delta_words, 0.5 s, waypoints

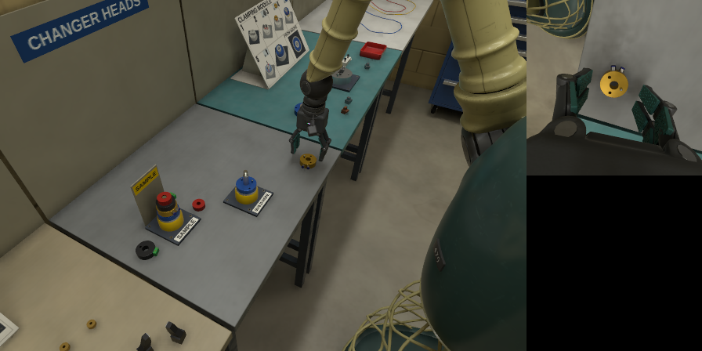R 141 700 839, 1 100 0, -91 1 40, 78. Camera 755, 0 70 72, 100 0 0

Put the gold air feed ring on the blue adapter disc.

R down 7 tipaway 0
